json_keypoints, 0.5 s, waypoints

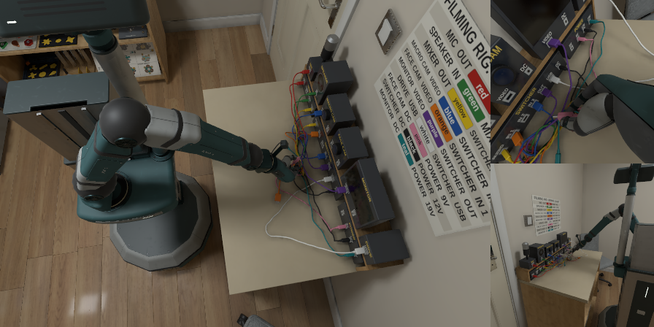R 50 621 94, -57 62 -53, 80 29 -52, 0, tips 16 36 124, 16 58 125, 7 45 63. Base. Camera 389 353 996, -37 10 -92, 17 99 4
{"arm": {"points": [118.8, 546.4, 157.7, 41.7, 617.8, 98.9, 57.8, 623.7, 88.3], "thumb": [15.7, 36.1, 124.0], "index": [16.1, 57.6, 125.3], "middle": [6.8, 44.8, 62.9]}, "base": [0.0, 0.0, 0.000]}

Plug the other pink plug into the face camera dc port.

{"arm": {"points": [137.9, 604.7, 179.4, 73.6, 685.9, 117.9, 87.2, 683.2, 103.5], "thumb": [17.7, 59.2, 114.0], "index": [20.0, 36.5, 115.4], "middle": [6.7, 44.9, 62.8]}, "base": [0.2, 0.0, 0.000]}
